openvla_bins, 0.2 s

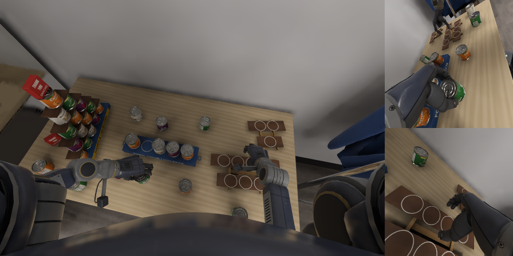R 247 143 767, 0 45 89, 11 -89 45, 68, tips 15 5 124, 24 88 125, 6 89 125, -10 41 66, -22 40 59. L -211 192 698, 0 46 89, -93 32 -17, 49, tips 16 -14 124, 24 -78 126, 5 -79 125, -9 -41 58, -21 -40 52. Base. Head 0 63. Camera 811, 0 -45 -89

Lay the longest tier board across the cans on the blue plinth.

128 128 128 128 128 128 181 128 128 128 128 128 128 128 128 128 128 128 128 128 128 128 127 115 128 127 115 102 93 128 128 128 128 128 128 128 128 128 128 128 128 128 128 128 128 128 128 128 128
